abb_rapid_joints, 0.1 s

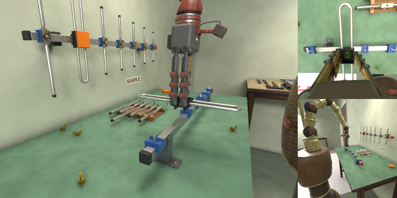R joints -24 12 38 93 6 34 25, 518 235 138, 1 7 -100, -10 -99 -7, 43. Torso joints 266. Base. Camera 427 669 246, 39 -88 -26, -92 -40 0
MoveAbsJ [-24.0,12.5,37.9,93.3,5.9,34.1,25.1], vmax, fine, tool0;
g_MoveTo 43.1;
Set_torso [266.0];
Set_base [0.0,0.0,0.0];

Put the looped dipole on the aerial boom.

MoveAbsJ [-27.3,15.9,37.8,90.3,7.0,33.1,27.4], vmax, fine, tool0;
g_MoveTo 34.5;
Set_base [0.2,0.2,0.0];
